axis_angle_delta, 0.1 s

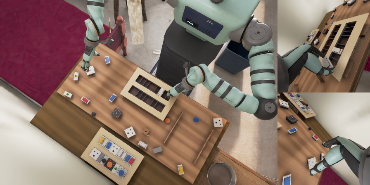R 508 -351 173, 0 0 -100, 100 0 0, 81, tips 13 -10 103, 18 89 104, 3 90 105. L 408 67 116, -1 0 -100, -92 39 1, 27, tips 13 -11 104, 13 -63 105, 6 -38 53. Base. Camera 708 57 1107, -20 -13 -97, -55 83 0

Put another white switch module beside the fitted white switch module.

right position: 0.0 -0.1 0.0; rotation: 0.95 -0.27 0.17 0.1; thumb: 0.0 0.0 0.0; index: 0.0 0.0 0.0
left position: 0.7 -4.3 0.0; rotation: -0.01 -0.07 1.00 9.5; gripper: 1.2; thumb: 0.1 -1.3 -0.2; index: 0.1 1.3 -0.2; middle: 0.0 0.0 0.0
base: 0.0 0.0 0.0
